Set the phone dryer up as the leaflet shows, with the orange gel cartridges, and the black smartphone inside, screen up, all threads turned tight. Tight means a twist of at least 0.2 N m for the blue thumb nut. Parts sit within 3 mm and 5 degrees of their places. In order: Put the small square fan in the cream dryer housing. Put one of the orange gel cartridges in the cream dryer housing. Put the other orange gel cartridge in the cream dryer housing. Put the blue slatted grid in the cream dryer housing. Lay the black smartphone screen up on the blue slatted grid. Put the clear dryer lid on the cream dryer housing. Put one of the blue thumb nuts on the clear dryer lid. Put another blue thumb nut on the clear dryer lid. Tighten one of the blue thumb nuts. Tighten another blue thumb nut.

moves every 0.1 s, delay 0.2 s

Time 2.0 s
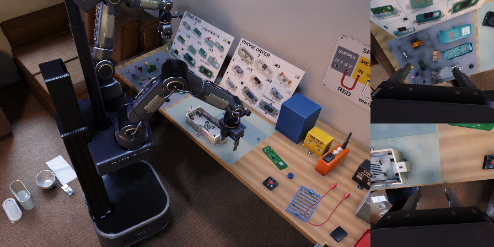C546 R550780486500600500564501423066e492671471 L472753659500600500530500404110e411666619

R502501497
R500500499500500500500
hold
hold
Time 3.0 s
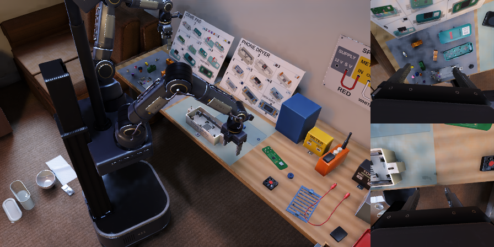C546 R551782485500600501564500423066e493672471 L472753658500600500530500404110e411666618

hold
B500499500
B503492500
B509480501
B515467502
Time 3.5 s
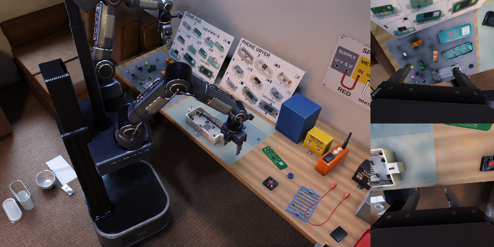C546 R552781484500600500564500423066e494672470 L473753658500600500530500404110e411666618

R502502497 B519456502
B523447502
B525442503
B525441503
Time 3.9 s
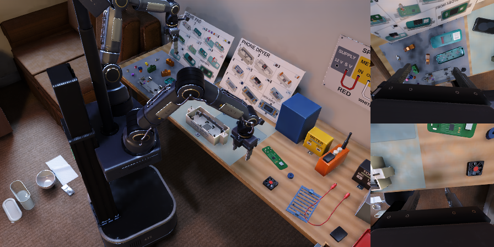C546 R566782474500600500565500424066e509672460 L487753647500600500530500405110e425666606

B524442503
B522447502
B518457502
B514467501
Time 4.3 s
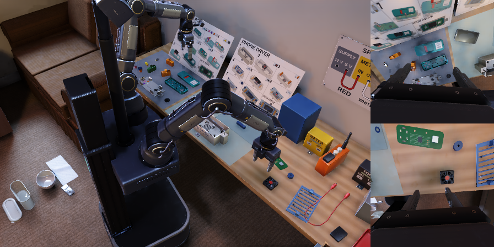C546 R587782459500600501565501424066e528672445 L505753631500600500531500405110e444666591

B508481501
hold
hold
hold
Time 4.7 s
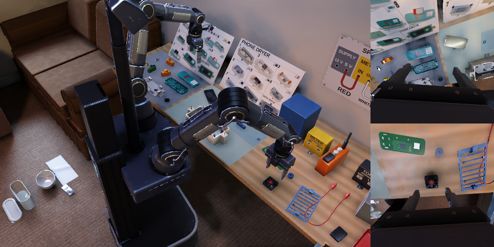C546 R594782453500600501566501425066e536672439 L512753626500600500531500405110e451666584

hold
hold
hold
hold
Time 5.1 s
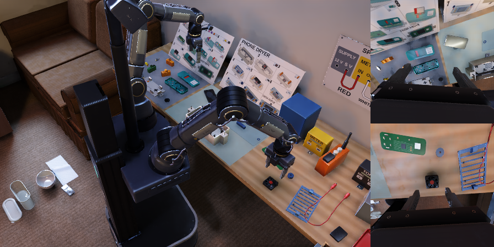C546 R594782453500600501566500425066e536672439 L512753626500600500531500405110e451666585

R499506500
R499513499
R499523498
R500527498
R500524499
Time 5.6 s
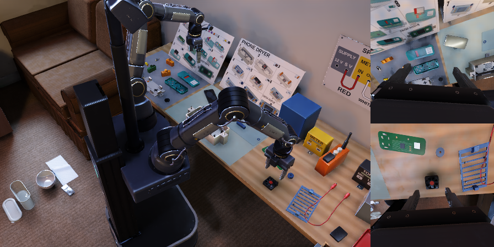C546 R594785453500600500566500425066e539674439 L512753626500600500531500405110e451666585

R499514499
R499506499
hold
hold
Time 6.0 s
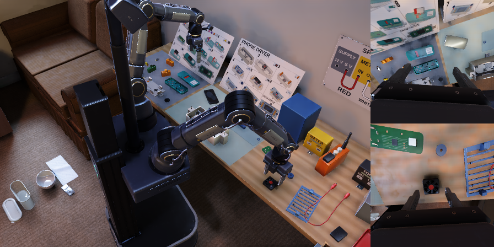C546 R594794453500600501566501425066e543677440 L512753626500600500531500405110e451666585

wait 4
R499505501499500500500
R498511501
R498518502
R498521501
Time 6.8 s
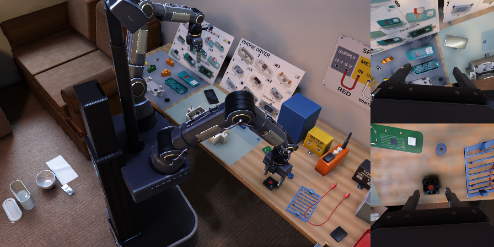C546 R594796453500600500566500425066e545678441 L512753626500600500531500405110e451666585

R499518501
R499512500500500499460
R499505500500500499460
R499502500500500500460
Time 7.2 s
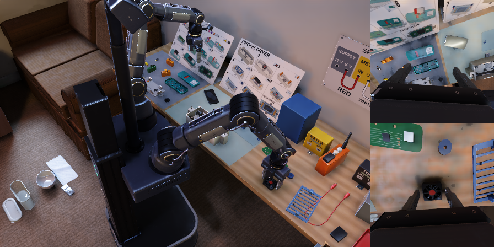C546 R594803454500600500566500425066e548682442 L512753626500600500531500405110e451666585

hold
R499500500500500500460
R499500500500500500490
R499500500500500500490
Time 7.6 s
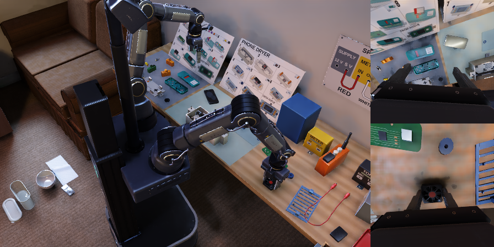C546 R594805454500600499566500425049e549683442 L512753626500600500531500405110e451666585

R499500500500500500490
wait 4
R499492500
R499483500
R499467501
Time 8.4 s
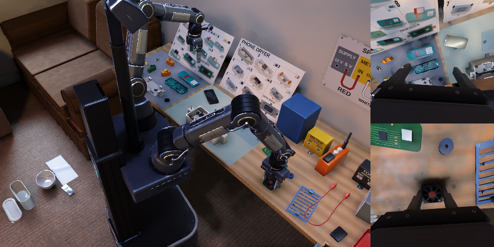C546 R594804454500600499566500425049e548682442 L512753626500600500531500405110e451666585

R496456503
R488453514
R478460527
R470473538
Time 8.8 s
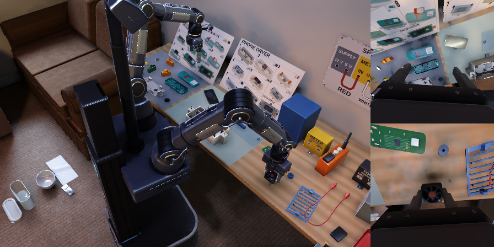C546 R592788456500600500566499424049e539673441 L512753626500600500531500405110e451666585

R465486543
R463495546
R463499546
R462500547
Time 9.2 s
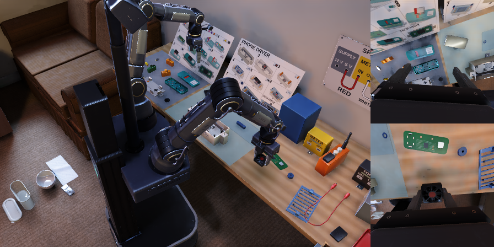C546 R579781473500600499566499424049e531667445 L512753626500600500531500405110e451666585

R462500548
R463499546
R462499547
R463499546
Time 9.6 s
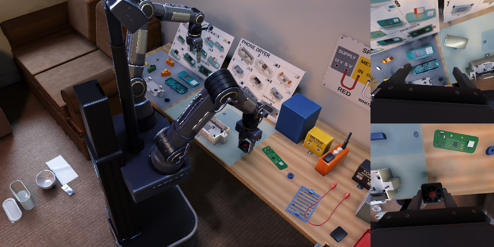C546 R564781492500600499566499424049e528664453 L512753626500600500531500405110e451666585

R462500547
R462500547501501500500
R462500547
R462500547
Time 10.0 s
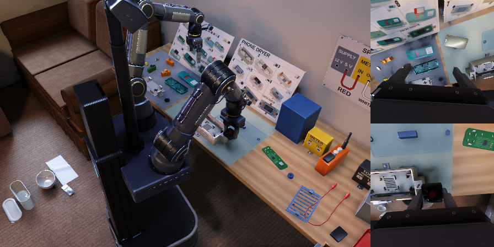C546 R548781511500600499565499424049e525664465 L512753626500600500531500405110e451666585

R464502545
R465510543
R468518540
R479527526
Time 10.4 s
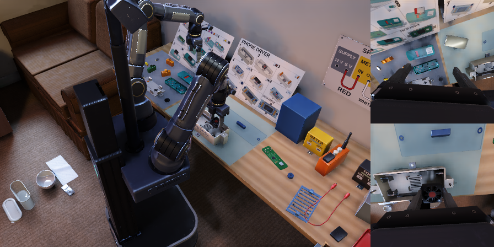C546 R533783531500600499565499424049e522666480 L512753626500600500531500405110e451666585

R489531513
R496526503
R499516499
R500507498
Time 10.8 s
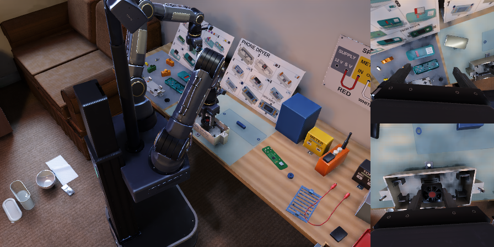C546 R527794538500600499565499424049e522672493 L512753626500600500531500405110e451666585

hold
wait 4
R500500498
R500500497
hold
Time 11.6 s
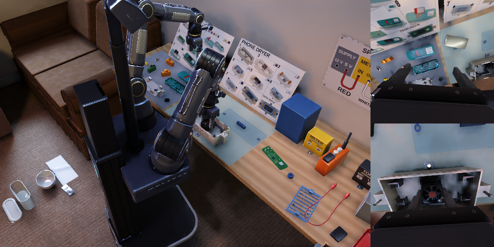C546 R527796538500600500565500424049e522673494 L512753626500600500531500405110e451666585

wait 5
R500500500
R500503501
R499505501
R499505501
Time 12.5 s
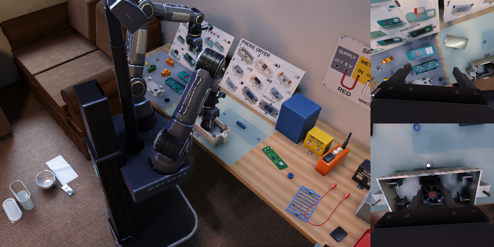C546 R528797538500600500565500424049e522673495 L512753626500600500531500405110e451666585

R499504501501499500500
R500505500
R500506499
R500506499
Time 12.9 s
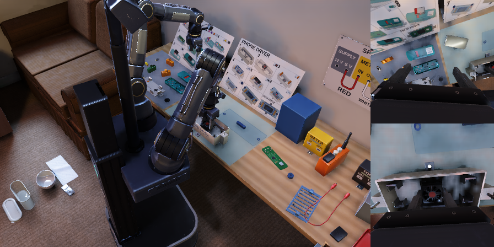C546 R527799539500600500565500424049e523674497 L512753626500600500531500405110e451666585

R500505499
R500504499500500500510
hold
R500500499
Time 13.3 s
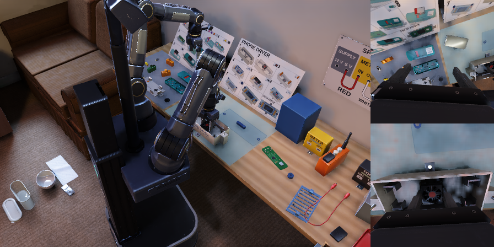C546 R527801539500600500566500424049e523676498 L512753626500600500531500405110e451666585

hold
hold
hold
R499499499
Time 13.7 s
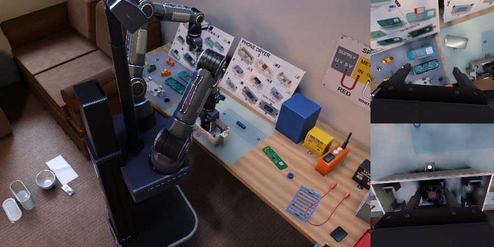C546 R527802539500600500566500424059e523676498 L512753626500600500531500405110e451666585

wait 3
R500493499 L497501503500499500460
R500484499 L492505510500497500460
R500469499 L485510520500495500460
R500457497 L479514528500493500460
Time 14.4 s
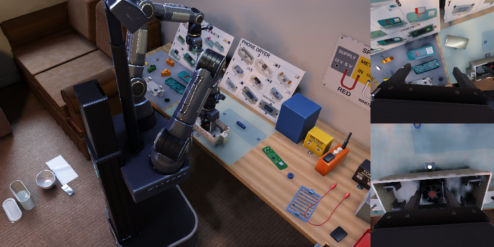C546 R528799539500600500566500424059e523674496 L511754628500600500533500406101e451666585

R503449492500499500500 L474518536500491500460
R508450483 L473520539501490500460
R515458471500497500500 L471521541501489500460
R520469460500496500500 L472520540501489500500
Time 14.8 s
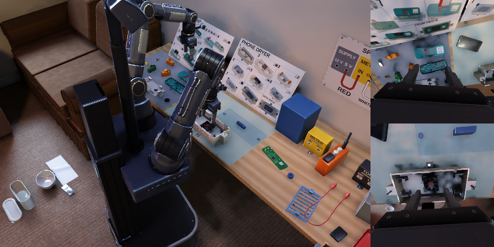C546 R529780536500600500566500425059e520665481 L501761642500600500544500410053e452670591

R524481453499495500500 L471520540500490500500
R526488448499494500500 L471521541500490500500
R526493448499494500500 L472521541501490500500
R526494449500494500500 L473521539501490500500
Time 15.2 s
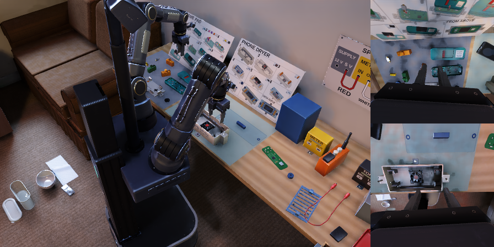C546 R540770516500600500572500431059e519660462 L488771661500600499558500419027e453677599

R527495447500494500500 L472524539501490500500
R526495449500495500500 L476526534501491499500
R526494449499495500500 L481527526500493499500
R526494449499494500500 L487525518500496500500
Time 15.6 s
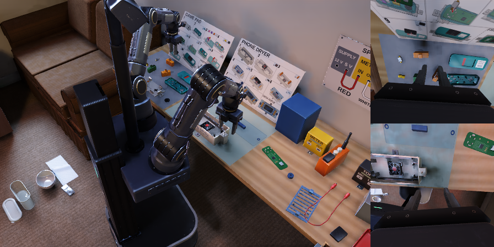C546 R550768497500600501577500436059e516659447 L479781675500600500568500426027e453688609

R527494448500494500500 L493519509501498500500
R527495448500495500500 L497512503501499500500
R526495448500495500500 L499504500
R527494447499494499500
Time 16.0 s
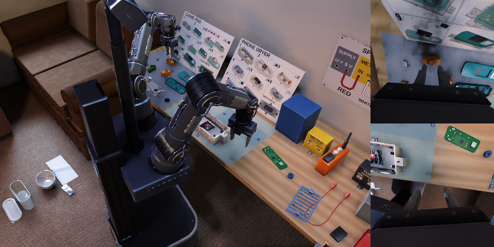C546 R561766477499600501582501442059e512659438 L475789680500600500571500429027e453695614

R526494449499494499500 L500499499
R525495451500494500500
R522496457500495500500
R518496465500496500500
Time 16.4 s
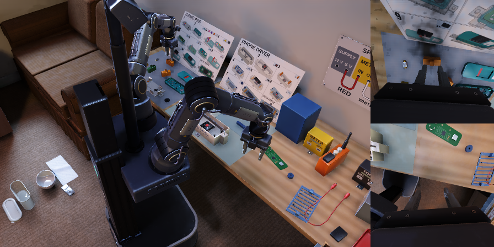C546 R571764456500600501586501449059e512660434 L475790680500600500571500429027e453696614

R511497476499497499500
R507498484
R503499493
R501500498500500500500
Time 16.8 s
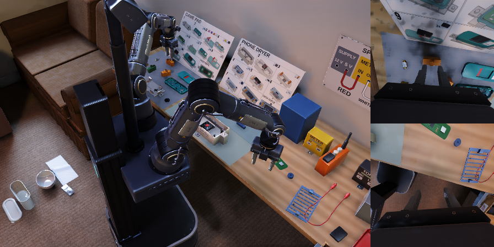C546 R577763445500600500588500453059e513660433 L475790680500600500571500429027e453696614

hold
R499500499
hold
hold
L500499499
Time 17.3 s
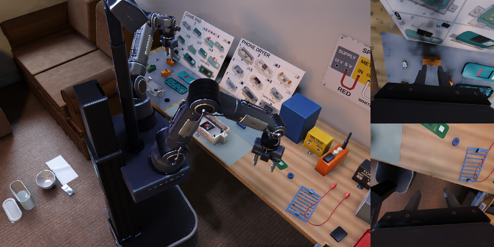C546 R577763445500600500588500453059e513660434 L475790680500600500571500429027e453696614

hold
L500499498
hold
hold
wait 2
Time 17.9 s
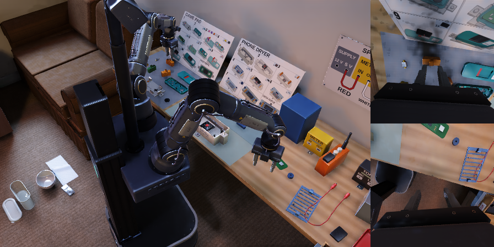C546 R577763445500600500588500453059e513660434 L475790680500600500571500429027e453695614

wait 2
L500502500
L500507501501499500500
L500513502
L499515502
L499513502
L500509500500500500472
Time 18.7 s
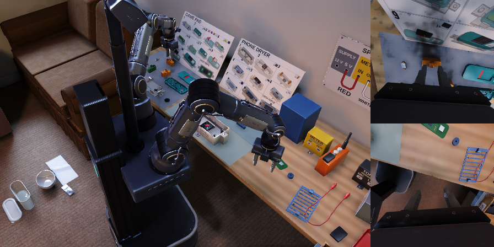C546 R577763445500600500588500453059e513660434 L475794681500600500571500430027e454698615

L500504499
hold
hold
hold
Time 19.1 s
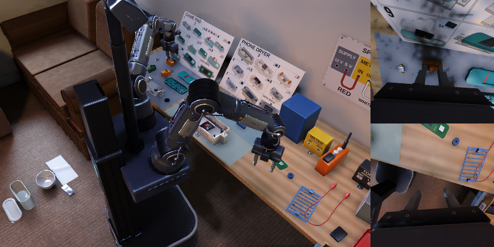C546 R577763445500600500588500453059e513660434 L475797681500600500571500430027e454700616

hold
hold
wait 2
L500492499
L500484499
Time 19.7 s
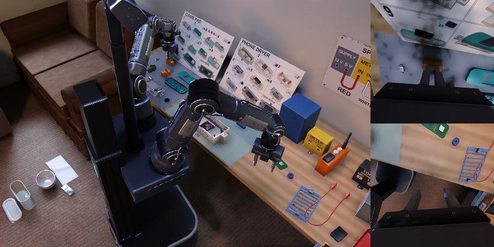C546 R577763445500600500588500453059e513660434 L475797681500600500571500430011e454700616

L500469499
L500458496500501500500
L503453484500505500500
L507458470500511500500
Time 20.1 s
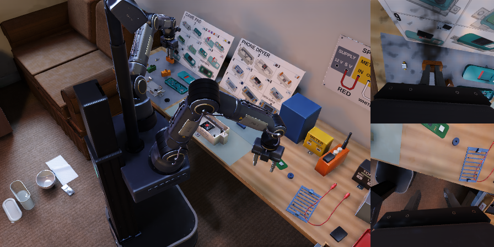C546 R577763445500600500588500453059e513660434 L476786681500600501571500430011e453694613

L512471459500516500500
L514484452500518500500
L515494448499519500500
L515497447499519500500
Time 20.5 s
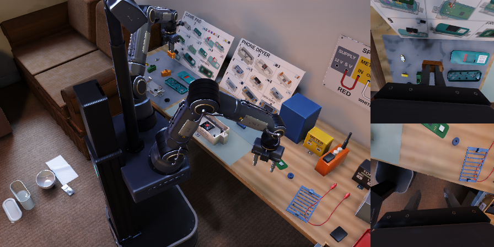C546 R577763445500600500588500453059e513660434 L480774666500600501556501417011e450679602

L514499449499519500500
L514499448500519500500
L514499449500519500500
L515499448500519500500
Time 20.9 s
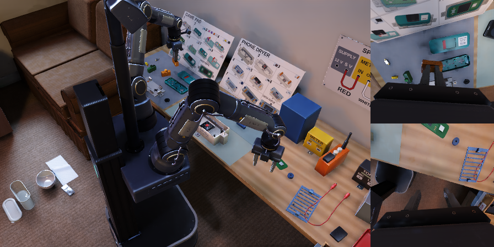C546 R577763445500600500588500453059e513660434 L486773645500600501531501405011e446671593

L515499448499520500500
L514499448499520501500
L514500448500520501500
L515500449500519500500
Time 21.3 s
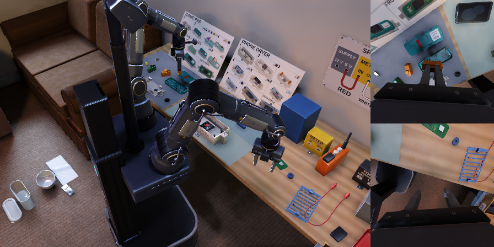C546 R577763445500600500588500453059e513660434 L493773623500600500503500400011e444666586

L515500448499519500500
L515499448499519500500
L514499448500520500500
L514499448500519500500
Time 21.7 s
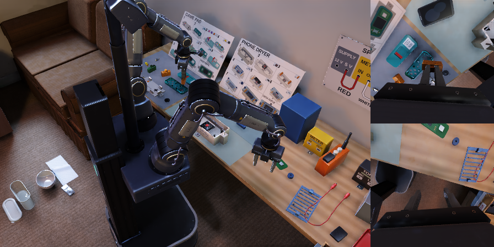C546 R578763445500600500588500453059e513660434 L499774602500600501476500403011e444663582

L514500447499520500500
L514500449499519500500
L515500448499520499500
L515501449500519499500
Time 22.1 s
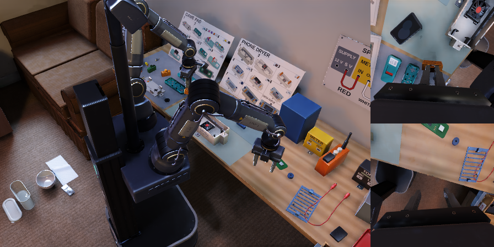C546 R578763445500600500588500453059e513660434 L505774581499600501450500413011e448662579

L514506449500519500500
L513512452500518500500
L509520466499513500500
L505525480499508500500
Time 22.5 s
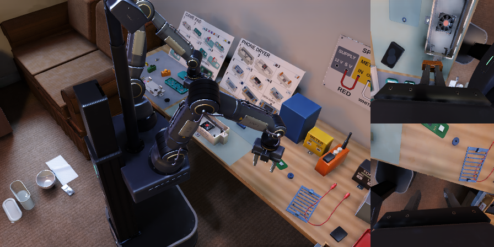C546 R578763445500600500588500453059e513660434 L512777559500600501427501432011e458663577

L501521492
L499514498
L499507500
hold
